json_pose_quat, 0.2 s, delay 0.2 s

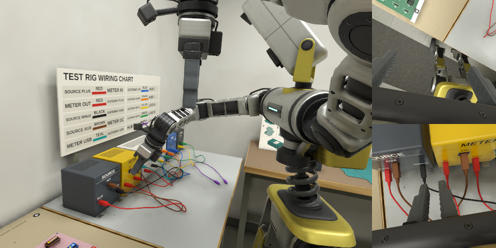R 537 -75 126, 49 -9 -87, -18 -98 0, 16. L 344 242 422, 0 0 -100, 0 -100 0, 110. Base. Camera 329 635 453, 5 -98 -20, -100 -7 6
{"right": {"position": [0.537, -0.075, 0.126], "rotation": [0.024, 0.962, -0.087, 0.258], "gripper": 0.016}, "left": {"position": [0.344, 0.242, 0.422], "rotation": [0.001, 1.000, 0.000, 0.000], "gripper": 0.110}, "base": [0.000, 0.000, 0.000]}

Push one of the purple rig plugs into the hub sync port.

{"right": {"position": [0.454, -0.141, 0.126], "rotation": [-0.035, 0.956, 0.138, 0.255]}, "left": {"position": [0.344, 0.242, 0.423], "rotation": [0.000, 1.000, 0.000, 0.000]}}
